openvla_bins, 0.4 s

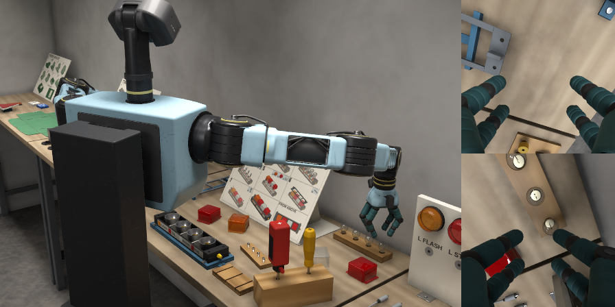R 427 219 1515, 0 95 32, 99 -5 16, 30, tips 18 -23 131, 19 23 131, -19 23 131, -19 -24 131. L -264 84 1901, 0 94 33, -53 28 -80, 66, tips 19 41 130, 19 -42 131, -19 -41 131, -19 41 131. Base. Camera 1666, -1 -94 -33

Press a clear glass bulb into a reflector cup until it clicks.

134 129 127 130 132 130 70 128 128 128 128 128 128 128 128 128 128 128 128 128 128 128 128 128 128 152 128 128 128 128 128 128 128 128 128 128 128 128 128 128 128
